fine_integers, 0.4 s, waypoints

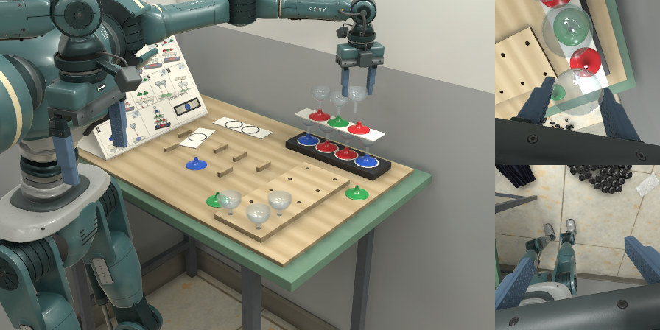R 319 -267 416, 0 0 -100, 0 -100 0, 110. L 517 567 235, 0 -1 -100, 84 55 0, 55. Base. Camera 804 -887 807, -33 81 -48, 93 37 -1
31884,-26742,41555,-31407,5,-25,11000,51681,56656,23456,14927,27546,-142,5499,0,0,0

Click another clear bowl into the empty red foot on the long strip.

31881,-26749,41525,-31404,6,-12,11000,52370,57766,22131,14829,27601,19,4407,-66,22,5
